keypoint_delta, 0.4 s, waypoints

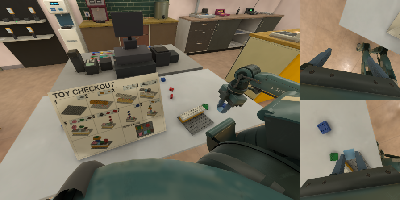R 383 422 364, 1 100 1, 10 0 -100, 31. L -462 256 -69, 0 100 0, 88 0 48, 110. Base. Head -29 45. Camera 504, 0 70 71, 100 0 0

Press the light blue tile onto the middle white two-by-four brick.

R408493504499501469500501531 L500500500 B500500500 E501500
